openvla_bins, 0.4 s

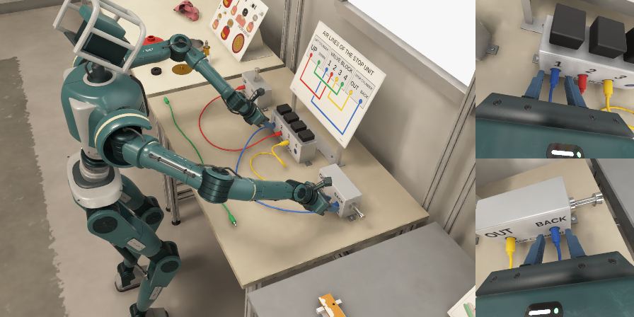R 319 155 1627, 69 26 67, 41 63 -66, 41. L 127 -144 1949, 64 35 69, 39 62 -68, 41. Base. Camera 1258, 1 -74 -67

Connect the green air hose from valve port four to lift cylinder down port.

93 113 105 127 147 150 104 78 99 117 128 108 109 104 128 128 128
